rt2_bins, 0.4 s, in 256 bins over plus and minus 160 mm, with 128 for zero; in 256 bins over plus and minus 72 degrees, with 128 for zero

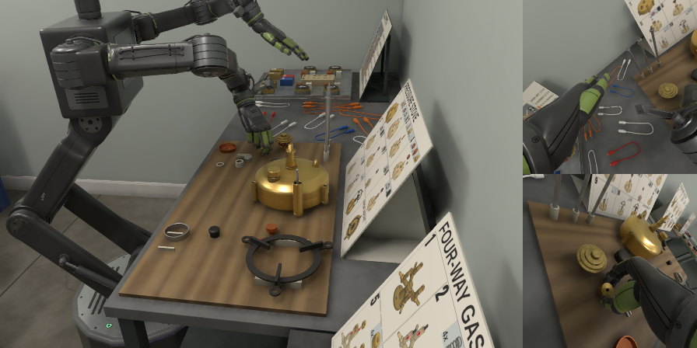R 474 -30 25, 0 0 -100, 47 -88 0, 24, tips 14 26 125, 25 64 126, 6 65 125, -10 40 61, -21 40 55. L 523 142 245, -4 0 -100, -98 20 4, 30, tips 55 -104 74, 27 -143 97, 4 -153 102, -18 -145 98, -40 -123 85. Base. Camera 492 -1297 601, -2 89 -46, 100 -1 -5

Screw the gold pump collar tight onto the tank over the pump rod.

0 128 128 138 128 128 128 231 128 129 127 127 127 128 128 128 128 128 128 126 128 129 126 128 128 128 128 128 128 176 128 128 128 128 128 127 128 128 128 128 128 128 128 128 128 128 128 128
